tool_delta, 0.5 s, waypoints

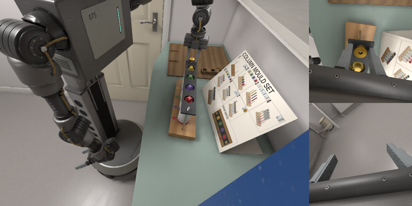R -417 900 352, -90 37 -25, -10 39 92, 110. L 211 429 711, 1 100 0, 96 -1 -29, 34. Base. Camera 1487, 2 74 67, 100 -2 0

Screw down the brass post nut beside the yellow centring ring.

R500500500 L499500500501500399488 B500500500
